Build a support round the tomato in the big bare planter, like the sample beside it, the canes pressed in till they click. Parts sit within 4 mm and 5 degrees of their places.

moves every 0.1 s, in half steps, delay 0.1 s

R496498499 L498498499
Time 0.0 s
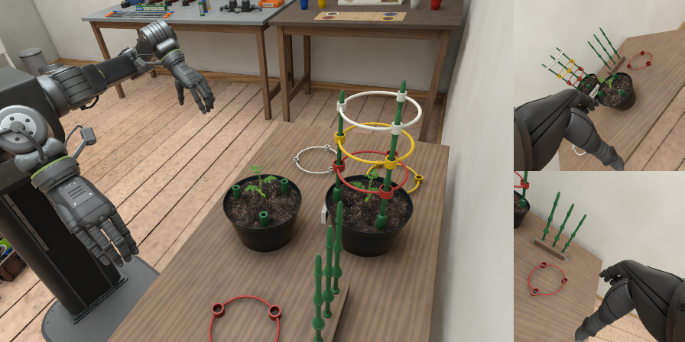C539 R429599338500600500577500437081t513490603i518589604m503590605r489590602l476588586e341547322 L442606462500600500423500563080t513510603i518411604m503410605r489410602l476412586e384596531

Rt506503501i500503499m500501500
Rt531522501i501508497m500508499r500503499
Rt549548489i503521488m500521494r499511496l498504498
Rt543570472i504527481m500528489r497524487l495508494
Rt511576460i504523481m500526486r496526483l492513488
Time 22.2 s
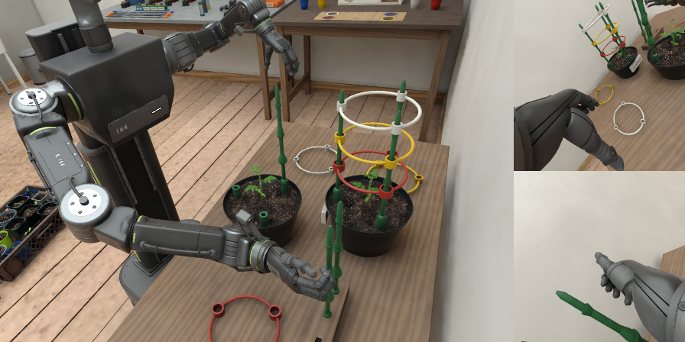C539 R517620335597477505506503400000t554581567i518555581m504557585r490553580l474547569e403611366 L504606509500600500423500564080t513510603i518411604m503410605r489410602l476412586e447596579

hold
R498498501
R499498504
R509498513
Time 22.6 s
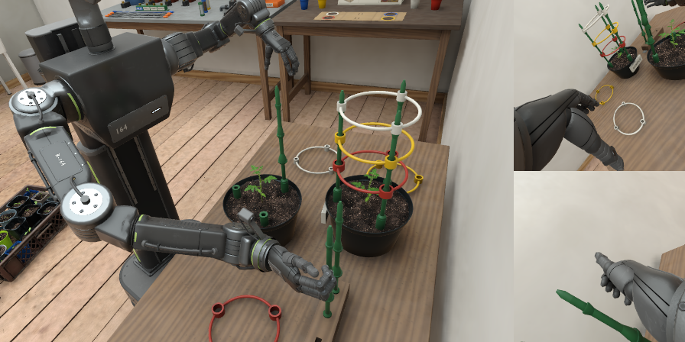C539 R517620335598478504505504400000t554581567i518555581m504557585r490553580l474547569e404611366 L504606509500600500423500564080t513510603i518411604m503410605r489410602l476412586e447596578

R521498523
R530498532e536496527
R533498537e539496530
R532498534e537496531
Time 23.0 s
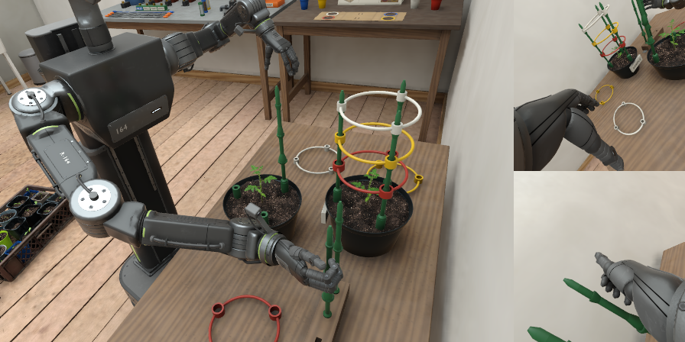C539 R521620339597478504505504400000t554581567i518555581m504557585r490553580l474547569e407611369 L504606509500600500423500564080t513510603i518411604m503410605r489410602l476412586e447596578

R527498531
R517498520
hold
hold
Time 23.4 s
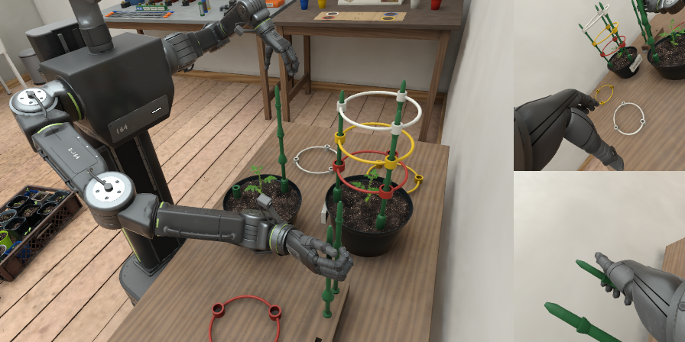C539 R526619344597478504505504400000t554581567i518555581m504557585r490553580l474547569e412610373 L504606509500600500423500564080t513510603i518411604m503410605r489410602l476412586e447596578

hold
Ri500496495m500495495r500495495l501497496
Ri500493492m500492491r500492491l501495493
Ri500494492m500493491r500493491l501495493
Ri500495492m500494491r500495491l500496492
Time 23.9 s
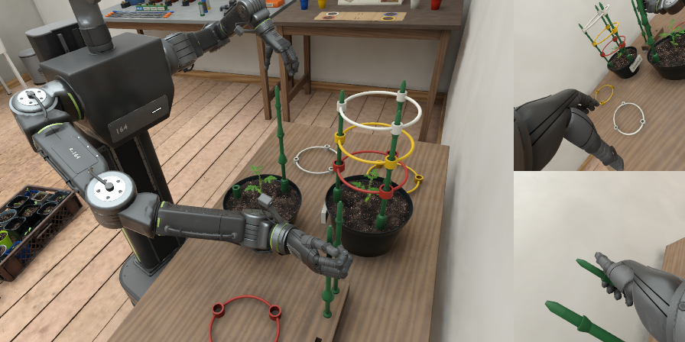C539 R526619344598478504505504400000t554581567i518550575m504551579r490547574l475544564e413610374 L504606509500600500423500564080t513510603i518411604m503410605r489410602l476412586e447596578

Ri501495491m500495490r500495491l500497492
Ri501495491m500494490r500495490l500497492
Ri500495491m500495490r500495490l500497492
Ri500496492m500496492r500496492l500497494
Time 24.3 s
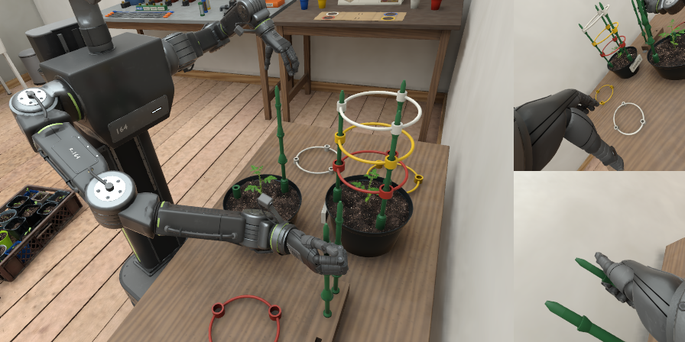C539 R526620344598478504505504400000t554581567i519545566m504545568r490542564l475540556e412610374 L504606509500600500423500564080t513510603i518411604m503410605r489410602l476412586e447596578

Ri499500500m501500500r500500501l500500501
Ri500500499m500500499r500501500l501500500
Ri500500499m500500499r500500499
Ri500500498m499500498r500500499l500500499
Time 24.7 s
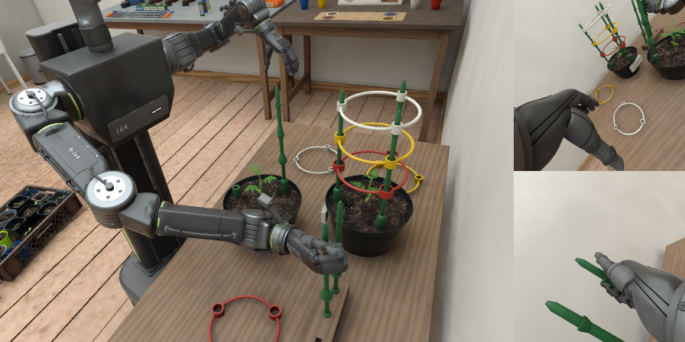C539 R526619344597478504505504400000t554581567i518542563m505542563r490539560l475538553e413610374 L504606509500600500423500564080t513510603i518411604m503410605r489410602l476412586e447596578

R496496499i500500498m500500498r500500499
R496476499i500500498r500500499
R496456501m500500498r500500498l500500499
R496438501m500500498r500500498
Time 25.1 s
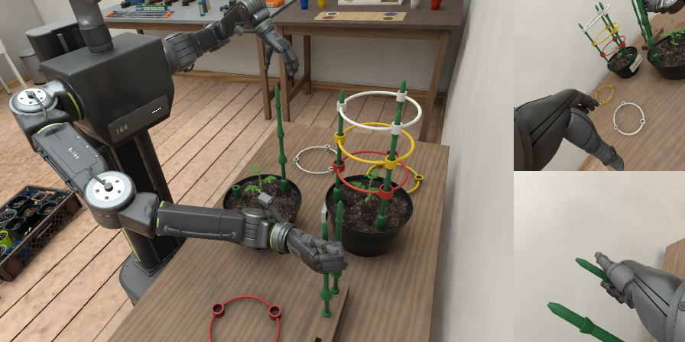C539 R526618344597478504505504400000t554581567i519542563m504542561r490539557l476538552e412610373 L504606509500600500423500564080t513510603i518411604m503410605r489410602l476412586e447596578

R495434503500498500500i500499498m500500498r500500498
R483444508500488500500m500500498r500500498l500500499e475472464
R470458518500478500500m500500498
R445466532500466500500i500499498m500500498r500500498
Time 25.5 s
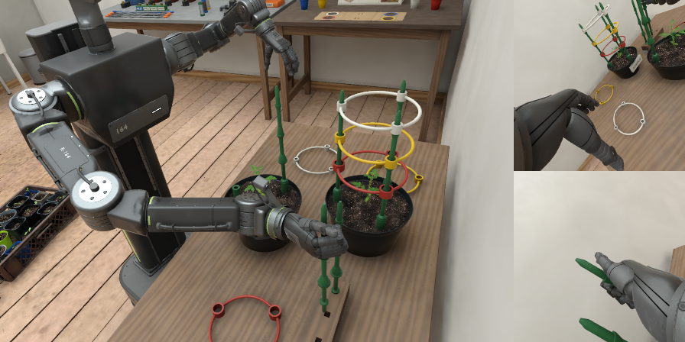C539 R525608345597478507508504400000t554581567i519541562m504542559r490539555l476538551e410606369 L504606509500600500423500564080t513510603i518411604m503410605r489410602l476412586e447596578

R425470545500458500500m500500498l500500499
R411466556500454500500i500500497e392484433
R404462564500452500500i500500497m500500498r500500498e392480442
R403458570500450500500l500500499e395476451
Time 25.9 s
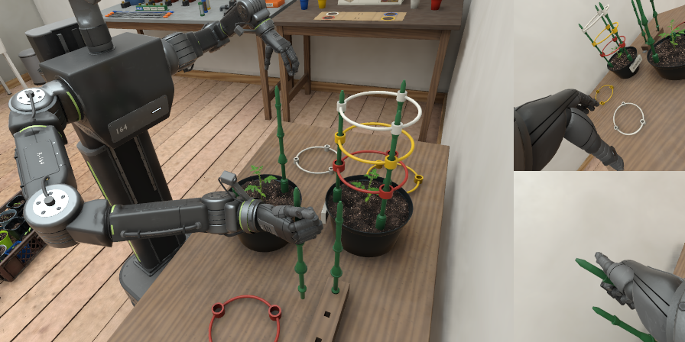C539 R513603353593479529531505405000t554581567i519541561m504541559r490539554l476538550e395603358 L504606509500600500423500564080t513510603i518411604m503410605r489410602l476412586e447596578

R402456574500450500500m500500498
R401452576500450500500r500500498
R403450578500452500500m500500498l500500499
R406446581500452500500
